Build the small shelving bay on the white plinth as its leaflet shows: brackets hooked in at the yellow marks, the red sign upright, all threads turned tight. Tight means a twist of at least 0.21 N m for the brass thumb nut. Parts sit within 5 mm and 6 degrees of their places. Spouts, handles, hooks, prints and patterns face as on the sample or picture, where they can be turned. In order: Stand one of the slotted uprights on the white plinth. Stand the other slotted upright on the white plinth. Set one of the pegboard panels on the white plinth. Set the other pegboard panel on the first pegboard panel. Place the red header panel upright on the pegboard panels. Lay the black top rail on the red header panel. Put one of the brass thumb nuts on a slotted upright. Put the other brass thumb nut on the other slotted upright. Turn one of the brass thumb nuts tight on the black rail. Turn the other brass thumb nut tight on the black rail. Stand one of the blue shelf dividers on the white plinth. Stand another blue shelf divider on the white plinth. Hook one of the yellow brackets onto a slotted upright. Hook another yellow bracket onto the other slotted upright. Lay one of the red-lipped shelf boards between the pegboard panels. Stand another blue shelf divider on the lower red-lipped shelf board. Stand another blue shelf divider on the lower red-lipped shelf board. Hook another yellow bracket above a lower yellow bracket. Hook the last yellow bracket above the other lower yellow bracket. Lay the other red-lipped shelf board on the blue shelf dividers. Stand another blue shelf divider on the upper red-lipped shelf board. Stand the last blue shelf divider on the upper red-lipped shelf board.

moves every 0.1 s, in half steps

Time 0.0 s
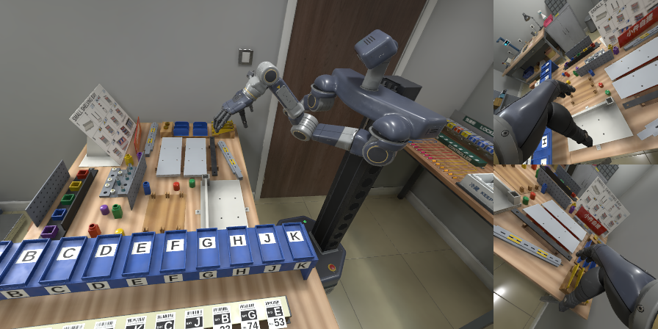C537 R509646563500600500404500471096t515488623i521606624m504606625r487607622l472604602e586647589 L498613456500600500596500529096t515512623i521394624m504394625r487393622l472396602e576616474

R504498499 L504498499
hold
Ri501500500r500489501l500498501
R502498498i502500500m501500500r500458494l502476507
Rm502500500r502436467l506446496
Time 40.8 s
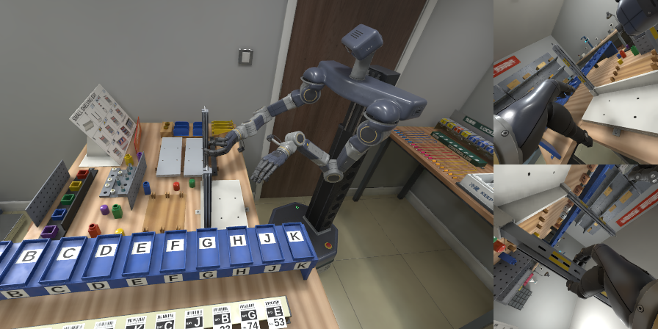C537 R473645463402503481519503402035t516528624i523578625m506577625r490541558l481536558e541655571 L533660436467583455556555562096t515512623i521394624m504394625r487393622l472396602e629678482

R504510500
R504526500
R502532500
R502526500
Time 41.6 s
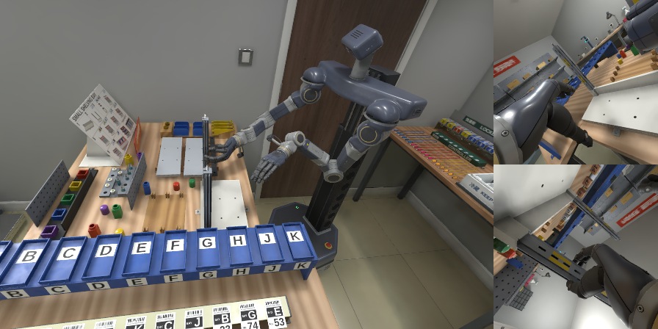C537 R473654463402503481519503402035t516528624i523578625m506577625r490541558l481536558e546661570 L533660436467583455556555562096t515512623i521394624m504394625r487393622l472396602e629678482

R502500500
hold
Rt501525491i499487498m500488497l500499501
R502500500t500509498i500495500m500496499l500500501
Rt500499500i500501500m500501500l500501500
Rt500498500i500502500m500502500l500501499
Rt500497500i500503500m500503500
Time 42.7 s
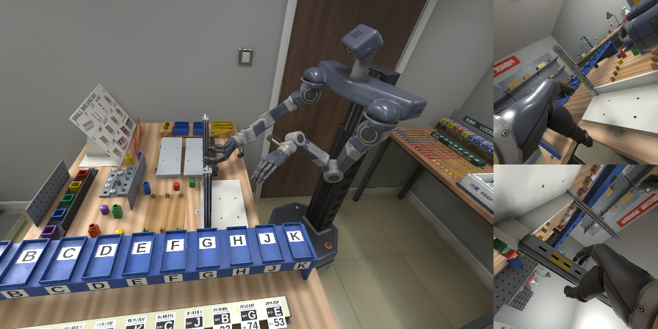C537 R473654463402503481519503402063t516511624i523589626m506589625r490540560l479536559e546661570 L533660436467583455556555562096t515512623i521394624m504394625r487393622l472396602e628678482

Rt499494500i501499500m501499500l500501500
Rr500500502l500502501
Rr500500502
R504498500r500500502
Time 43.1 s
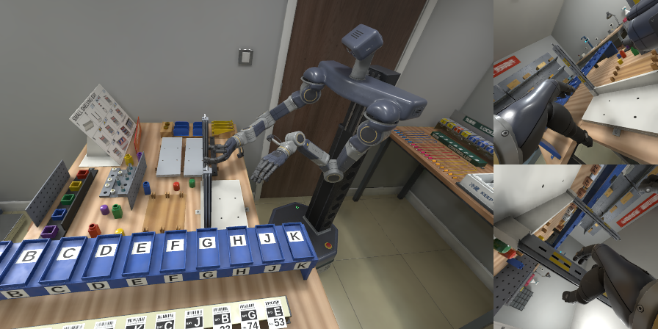C537 R473654463402503481519503402069t515505624i524589626m507589625r490540565l479538559e546661570 L533660436467583455556555562096t515512623i521394624m504394625r487393622l472396602e628678482

R516496501
R528496505
R538494507
R544494506
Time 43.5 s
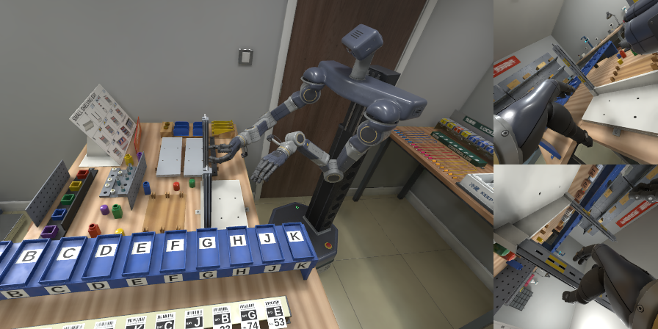C537 R480653464402503481519503402069t515505624i524589626m507589625r490540565l479539560e549663571 L533660436467583455556555562096t515512623i521394624m504394625r487393622l472396602e628678482

R540494506
R530494505
R516496501
R506498500
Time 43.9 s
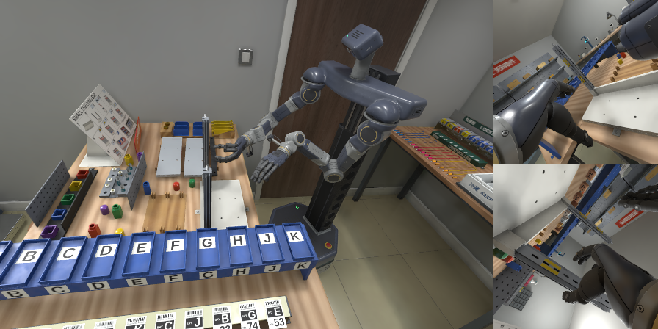C537 R485653465402503481519503402069t515505624i524589626m507589625r490540565l479539560e552665572 L533660436467583455556555562096t515512623i521394624m504394625r487393622l472396602e628677482

hold
hold
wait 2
R502500502
hold
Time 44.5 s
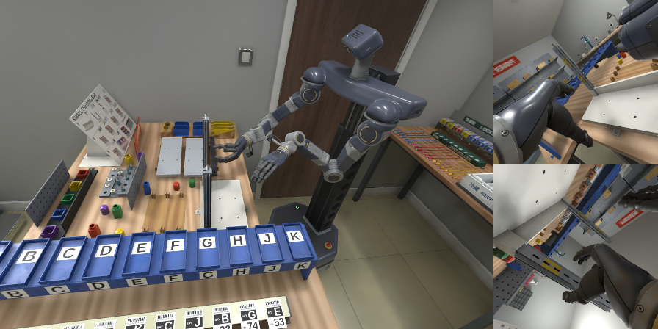C537 R484653465402503481519503402069t515505624i524589626m507589625r490540565l479539560e552665572 L533660436467583455556555562096t515512623i521394624m504394625r487393622l472396602e628677482

R502500500
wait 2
Rt500496500i500504500m500504500
Rt500488500i500512500m500512500
Rt500484498i500517498m500517500
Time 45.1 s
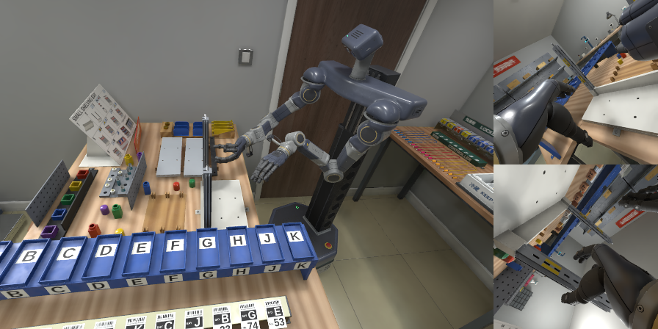C537 R484653465402503481519503402085t515497625i524597626m507596625r490540565l479539560e552665572 L533660436467583455556555562096t515512623i521394624m504394625r487393622l472396602e628677482

Rt500487498i500512498
hold
hold
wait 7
R512490508498506498500t500505501i500497501m500498500 L507498486498502502500
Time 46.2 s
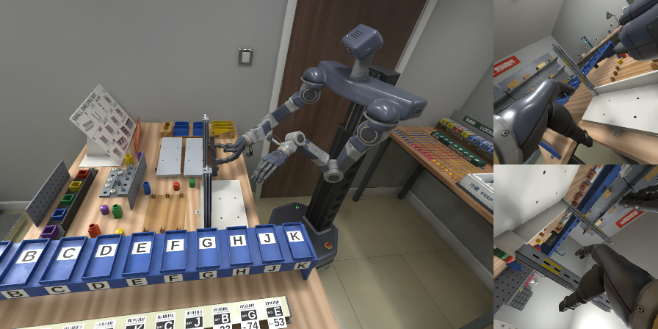C537 R484653465402503481519503402096t515487623i524605624m507606625r490540565l479539560e552665572 L533660436467583455556555562096t515512623i521394624m504394625r487393622l472396602e628677482

R525480515496512494500t500515501i500486501m500489500 L515498469498504506500
R539466521492516492500t500517501i500484501m500487500 L524498447496506510500
R545456528490522488500t500514500i500487500m500488500e517516485 L529498431494508512500
R543450536487526486500t500513500i500488500m500488500 L533500421494510512500
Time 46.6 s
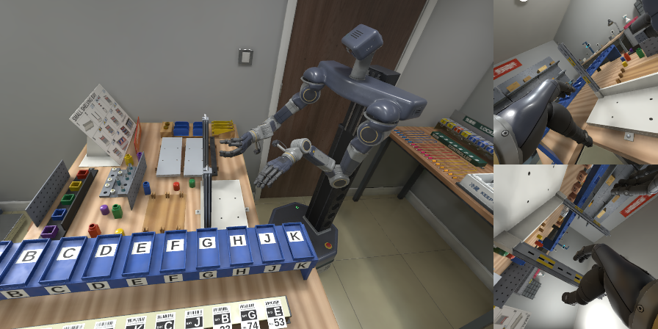C537 R491647470401509493507496400073t515504624i524590625m507594625r490540565l479539560e556668570 L536660425460580454555560557096t515512623i521394624m504394625r487393622l472396602e635680474

R538446541487526486500t500514500i500488500m500488500 L535500417495510514500
R528448543487526486500t500513500i500488500m500488500 L535500415495510514500
R520448543487528486500t500511500i500488500m500488500 L533500415495512514500
R510450542487526486500t500509500i500488500m500488500 L531500421494510512500
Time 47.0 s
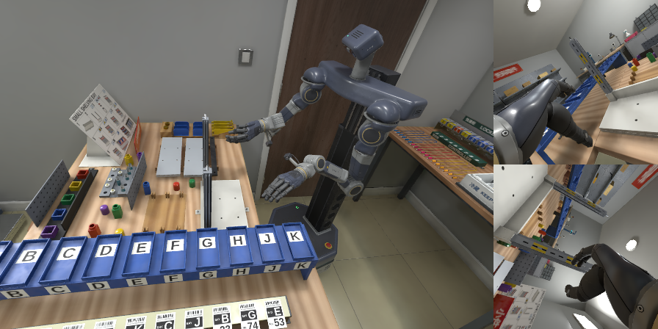C537 R497636480403520511486487402043t515519624i524575625m507579625r490540565l479539560e556669564 L543660407449573455554568550096t515512623i521394624m504394625r487393622l472396602e647681463

R503456538490524488500t500508500i500489500m500488500 L529500431494508512500
R499466530494518490500t500508500i500495500m500489500 L522500447494506510500
R499476520496512494500t500502500i500497500m500495500 L515500465496504506500
R498488512t500503500m500497500 L507498484
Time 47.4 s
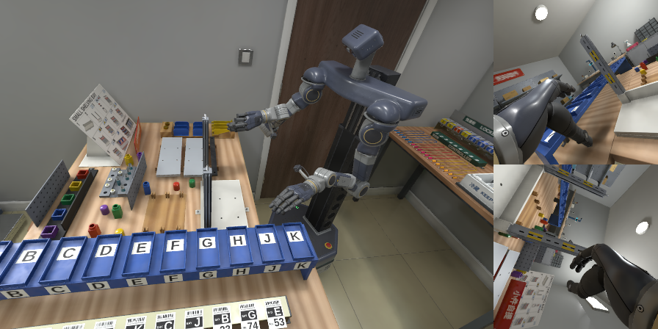C537 R498629487407528522472483405023t515528624i524566625m507566625r490540565l479539560e550666559 L547660395442568455551573545096t515512623i521394624m504394625r487393622l472396602e652681461

R500496504498502500500i499497499
Rt501508498i499495499m499496499r500501499l500501498
Rt500501500i500499500m500499500r500500501l500501500
Rt501506499i500498500m500497499r500500499l500500499
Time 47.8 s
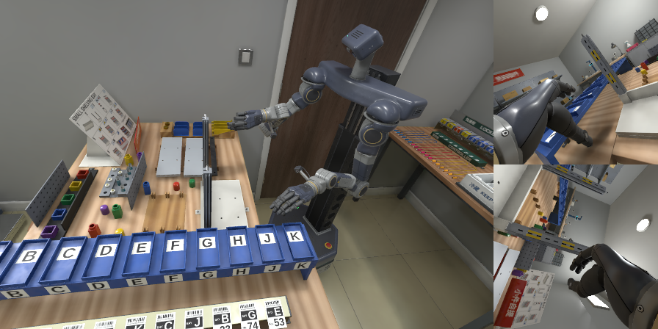C537 R497628487407528523471482406015t515532623i523562625m506563625r490540565l479539559e550666559 L548659394442568455551573545096t515512623i521394624m504394625r487393622l472396602e652681461

Rt500497501i500503500m500501500r500500501l500500501 L502500502
R502496502 L502496502e504496494
R502486502i500502501m500502501e496484502 L502486502e504486494
R502474502e496470502 L502474502e500474498
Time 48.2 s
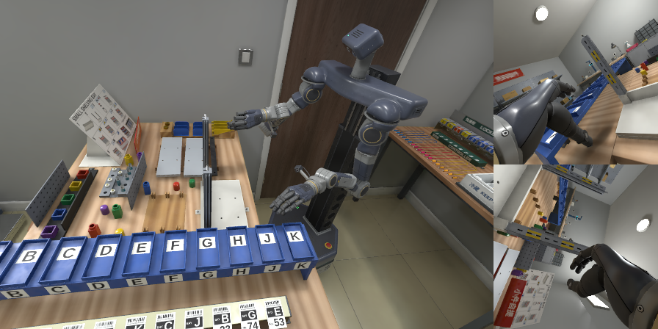C537 R497627487407528523471482406019t515530624i523564625m506564625r490540566l479539559e550664559 L547658394442568455551573545096t515512623i521394624m504394625r487393622l472396602e652680460

R502462502e496462500 L504462500e498464502
R502450502e494454496 L502450500e488460508
R502444502e492450492 L502444502e482460513
R502450500e494454496 L502452502e490460508
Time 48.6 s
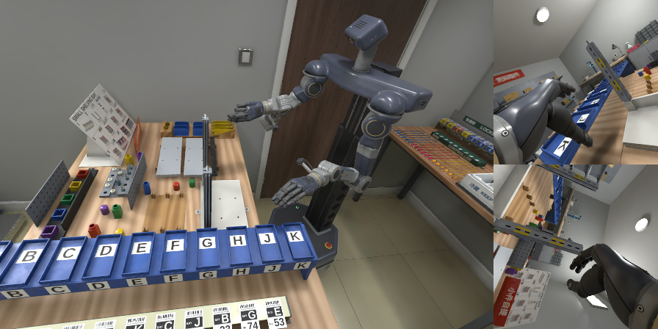C537 R497617488407528523471482406020t515530624i523564626m506565625r490540566l479539559e549655559 L548648394442568455551573545096t515512623i521394624m504394625r487393622l472396602e650672461

R502458500e498458498 L502458502e498460502
R502460500e500460500 L502460500e498460500
R502462502e502462500 L502462502e502460500
R502462502e502462500 L502462502e502460500
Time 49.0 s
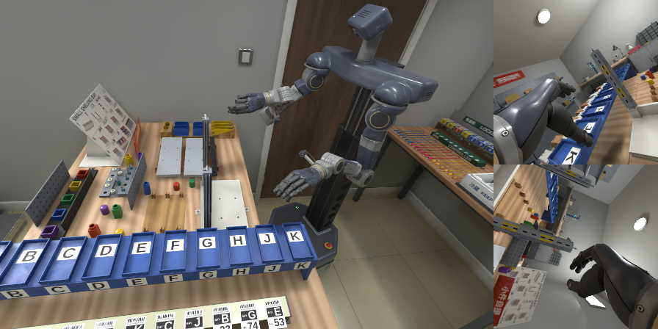C537 R497608487407528523471482406020t515530624i523564626m506565625r490540566l479539559e548646558 L548639394442568455551573545096t515512623i521394624m504394625r487393622l472396602e650663462

R502462502e502460500 L502460500e500460500
R502458502e500458500 L502458502e498460502
R502458502e500458498 L502458502e498460502
R502458502e500460498 L502458502e498460502
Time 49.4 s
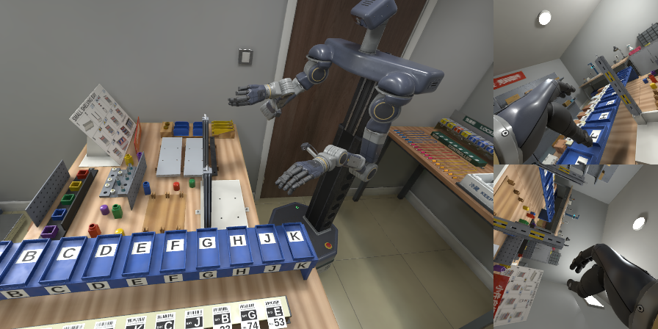C537 R497599488407528523471482406020t515530624i523564626m506565625r490540566l479539559e549637559 L548630394442568455551573545096t515512623i521394624m504394625r487393622l472396602e650654461

R502460500e500460500 L502460502e498460502
R502466500e504462502 L502466502e506458498
R502476502e510472506 L502476502e514462491
hold
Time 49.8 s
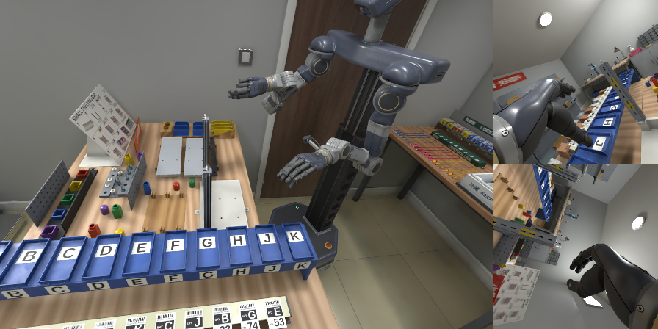C537 R497592487407528523471482406020t515530624i523564626m506565625r490540566l479539559e550630559 L548623394442568455551573545096t515512623i521394624m504394625r487393622l472396602e652645460

hold
hold
hold
hold
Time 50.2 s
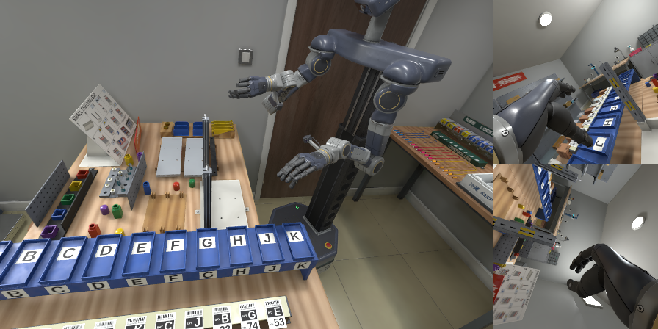C537 R497592488407528523471482406020t515530624i523564626m506565625r490540566l479539559e550629559 L548623394442568455551573545096t515512623i521394624m504394625r487393622l472396602e652645460

hold
B506498502
B515495506
B526492510
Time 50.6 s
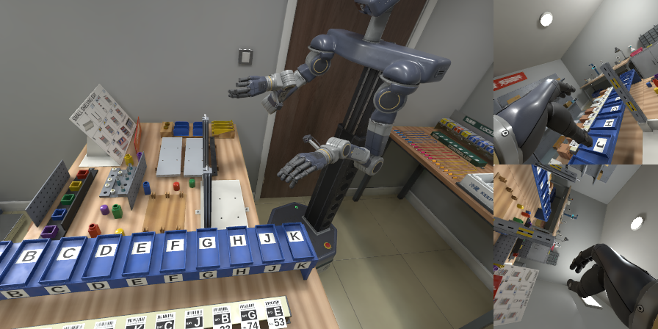C537 R496591486406528522472482406020t515530624i523564626m506565625r490540566l479539559e547629558 L547623393442567455550574545096t515512623i521394624m504394625r487393622l472396602e650645460

B536489513
B545487516
L492502500500500500500 B550485519
R498500500 L498500500 B553485520
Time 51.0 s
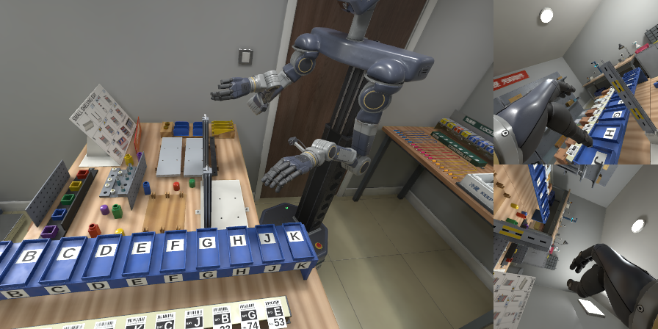C537 R477592476406528518477482404020t515530624i523564626m506565625r490540566l479539559e526629551 L533623385444568452548574548096t515512623i521394624m504394625r487393622l472396602e633645457

B553484520
B552485520
B548486518
B541488516
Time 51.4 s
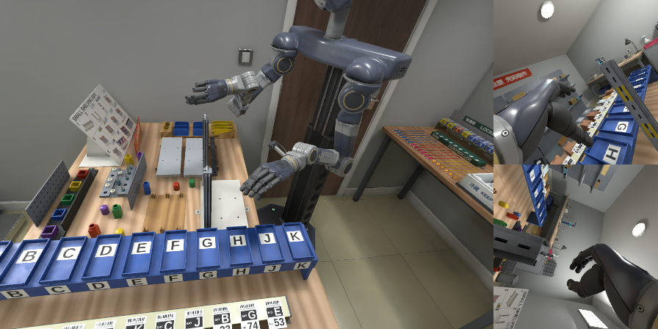C537 R456592462405528512482482403020t515530624i523564626m506565625r490540566l479539559e501629540 L517623375447568449545574550096t515512623i521394624m504394625r487393622l472396602e614645453

B533490513
B524493509
B513496505
hold
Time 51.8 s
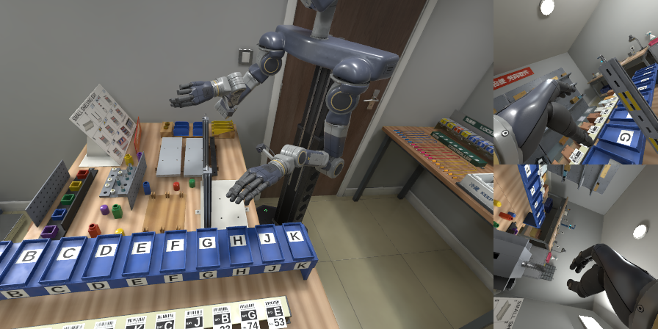C537 R446592455405528509485482403020t515530624i523564626m506565626r490540566l479539559e489629534 L510623369449568447544573552096t515512623i521394624m504394625r487393622l472396602e605645450

hold
hold
hold
hold
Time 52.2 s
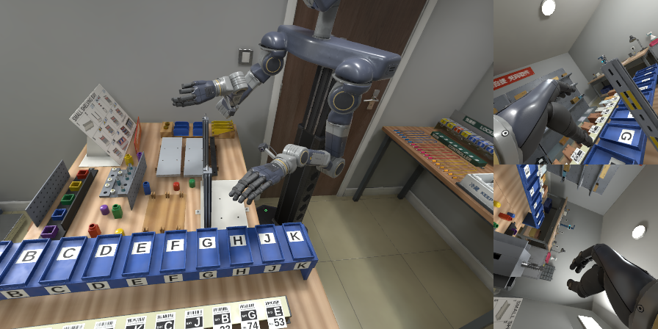C537 R448592455404528509485482403020t515530624i523564626m506565626r490540566l479539559e489629534 L512623370449567447543574552096t515512623i521394624m504394625r487393622l472396602e605645450

hold
hold
hold
hold
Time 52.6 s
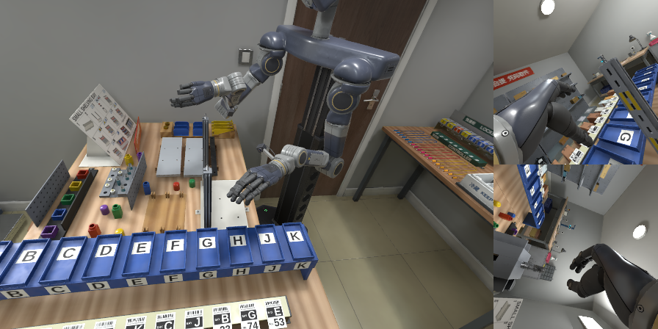C537 R447592455404528509485482403020t515530624i523564626m506565625r490540566l479539559e489629534 L510623370449568447544574552096t515512623i521394624m504394625r487393622l472396602e605645450

hold
R501500492497502494500
R498502482495504487500
R490500477492510481500
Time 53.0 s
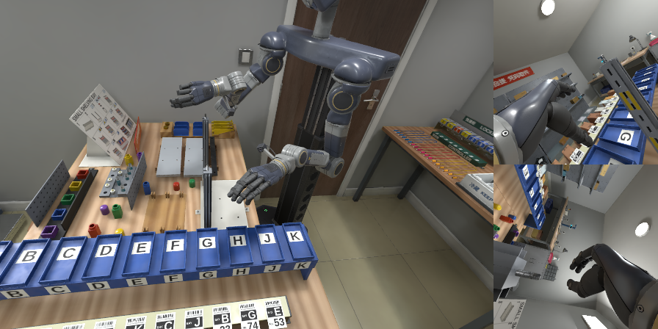C537 R447593453406533510483481403020t515530624i523564626m506565625r490540566l479539559e488628531 L511623370449568447544574552096t515512623i521394624m504394625r487393622l472396602e605645450

R480500478488514477500
R469502485487516474500
R458504496485518472500
R449508503485522474500
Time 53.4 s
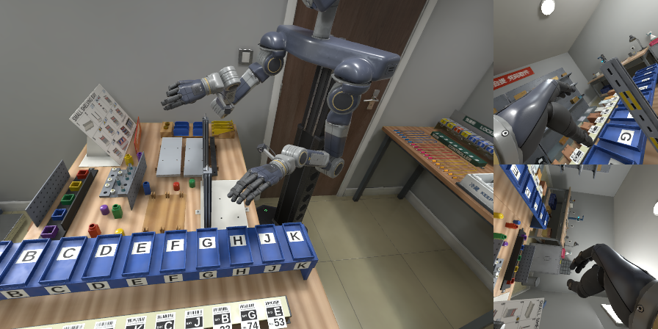C537 R441594450416551517467477408020t515530624i523564626m506565626r490540566l479539559e484623522 L511623370449568447544574552096t515512623i521394624m504394625r487393622l472396602e605645450

R445512506484522476500
R445520510484522476500
R445524510484522476500
R446530512484522478500
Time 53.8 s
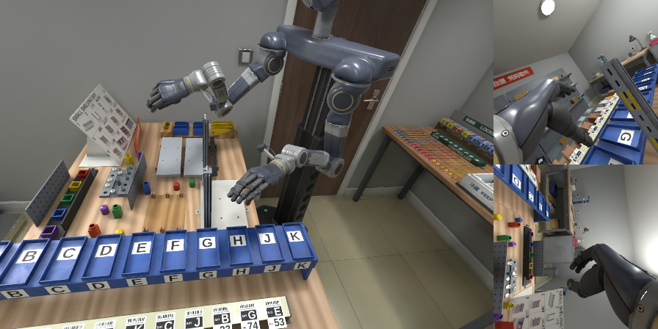C537 R429599451431568524448475419020t515530624i523564626m506565626r490540566l479539559e483620518 L511623370449568447544574552096t515512623i521394624m504394625r487393622l472396602e605645450

R448536513484522478500
R448542513484524478500
R451546511482524480500
R453554509482524480500
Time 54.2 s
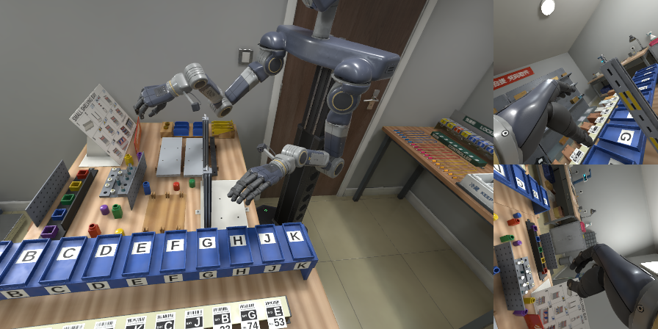C537 R418609454448582525430476433020t515530624i523564626m506565626r490540566l479539559e483620517 L511623370449568447544574552096t515512623i521394624m504394625r487393622l472396602e605645450

R455560509484524480500
R459564508482524480500
R461570508482524480500
R463578506482524480500
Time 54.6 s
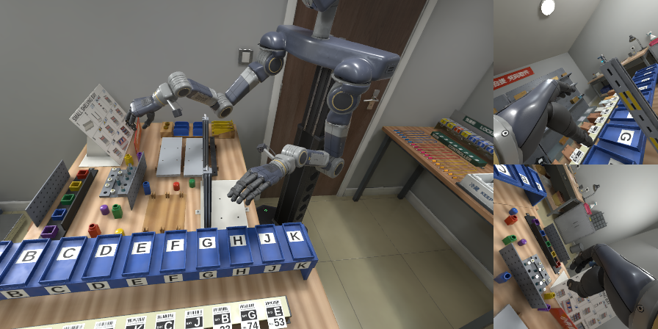C537 R408624455466592522415481450020t515530624i523564626m506565626r490540566l479539559e483620515 L511623370449568447544574552096t515512623i521394624m504394625r487393622l472396602e605645450

R465582504482524482500e500498498
R470588503482524482500
R472592501482524482500
R476596497480522482500
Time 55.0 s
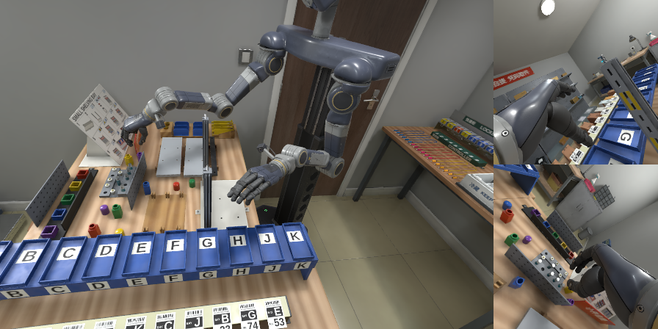C537 R402644455484598514406489469020t515530624i523564626m506565626r490540566l479539559e484619514 L511623370449568447544574552096t515512623i521394624m504394625r487393622l472396602e605645450

R478596498482522482500
R482592498484520484500
R486582499485518488500
R492562499489512491500
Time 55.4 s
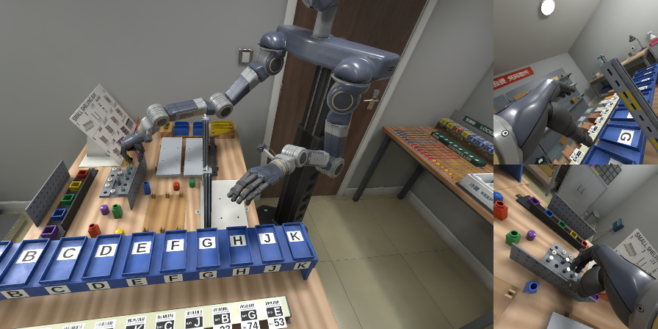C537 R398665454498600503401498485020t515530624i523564626m506565626r490540566l479539559e483617510 L511623370449568447544574552096t515512623i521394624m504394625r487393622l472396602e605645450

R498538500494506495500
R500516500
R502504502
R502498502
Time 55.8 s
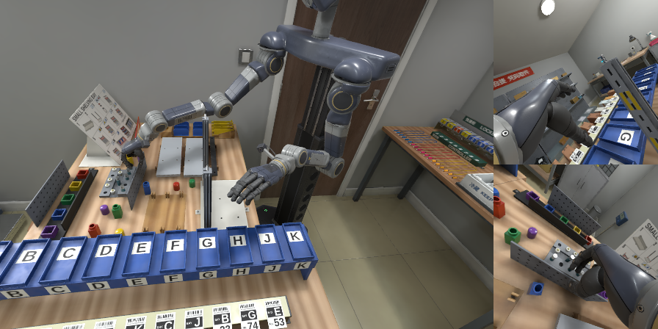C537 R397670453500600500401500487020t515530624i523564626m506565626r490540566l479539559e483616509 L511623370449568447544574552096t515512623i521394624m504394625r487393622l472396602e605645450

hold
hold
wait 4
R502514502498502500500
R500530502
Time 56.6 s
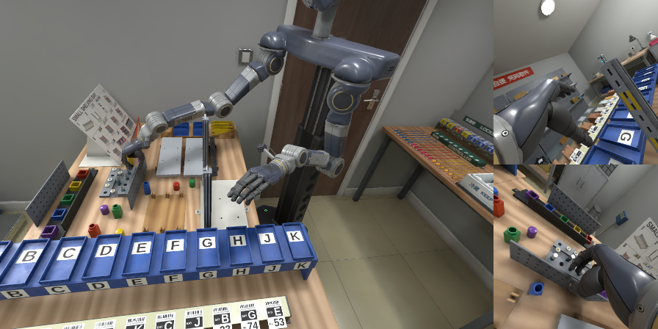C537 R397673454500600500401500488020t515530624i523564626m506565626r490540566l479539559e483616509 L511623370449568447544574552096t515512623i521394624m504394625r487393622l472396602e605645450

R502534500
R502530500
R502528502
R502522502
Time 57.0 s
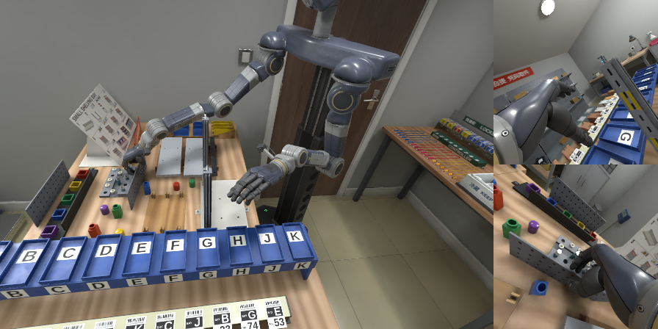C537 R397680454500600500401500488020t515530624i523564626m506565626r490540566l479539559e483615508 L511623370449568447544574552096t515512623i521394624m504394625r487393622l472396602e605645450

R504512500
hold
R502498502
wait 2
Rt500504500i500494500m500495500
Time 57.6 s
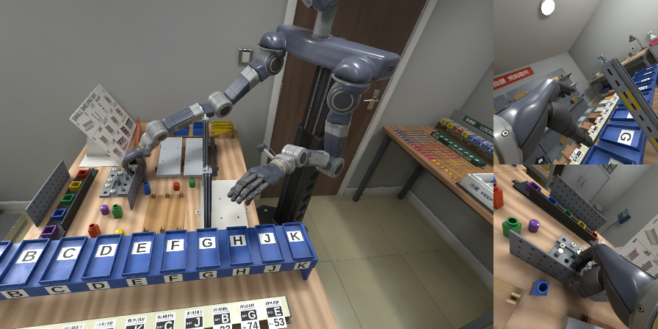C537 R397681453500600500401500488020t515530624i523564626m506564626r490540566l479539559e483615507 L511623370449568447544574552096t515512623i521394624m504394625r487393622l472396602e605645450

Rt500505500
Ri500493499m500494499
R504498502t500504500i500493499m500494499
Rt500504500i500494500m500495500
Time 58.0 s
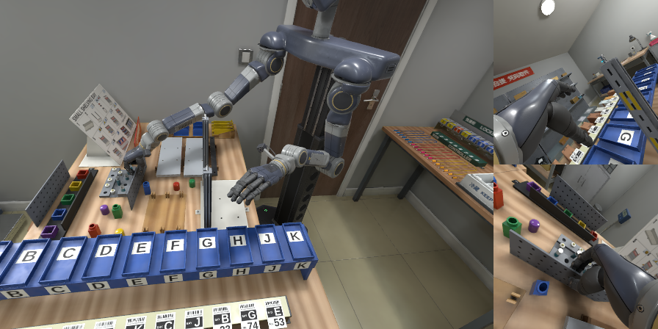C537 R397681453500600500401500488006t515535624i524555625m506557625r490540566l479539559e483615507 L511623370449568447544574552096t515512623i521394624m504394625r487393622l472396602e605645450

Rt500504500i500495500m500496500
Rt500504500i500496500m500496500
Rt500501500i500498499m500499500
Rt501511496i498494497m500496498r500500499l500500499
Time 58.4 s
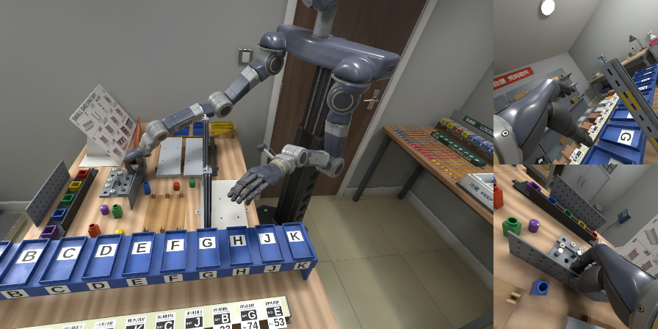C537 R397681453500600500401500488002t515536625i524553626m506554625r490540566l479539559e483615507 L511623370449568447544574552096t515512623i521394624m504394625r487393622l472396602e605645450

Rt502521491i497489495m499492495r500500497l500500497
Rt503527487i496486494m499489493l501500497
Rr500500497
Ri497485493m499489494r500500497l501501498
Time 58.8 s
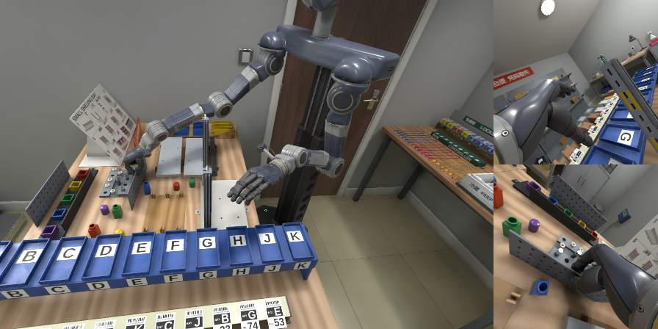C537 R397681453500600500401500488000t515539623i522553626m507553624r490540562l479539556e483615507 L511623370449568447544574552096t515512623i521394624m504394625r487393622l472396602e605645450

Rt503525489l500500498
Rr500500497l500500498
Ri495486494r500500497l500500498
hold
